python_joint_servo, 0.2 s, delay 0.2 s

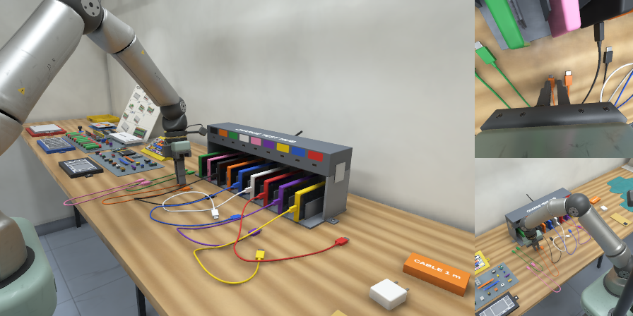R joints -27 38 -5 97 -8 52 40, 529 178 21, -3 -19 -98, -20 -96 19, 12. Torso joints 487. Base. Camera 89 -596 344, 63 73 -28, 76 -65 1
arm.servo_j([-0.479, 0.656, -0.085, 1.696, -0.136, 0.905, 0.699])
arm.gripper.move(0.012)
torso.move(0.487)
base.move(0.000, 0.000, 0.000)

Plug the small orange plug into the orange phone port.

arm.servo_j([-0.392, 0.627, -0.020, 1.751, -0.052, 0.795, 0.612])
arm.gripper.move(0.013)
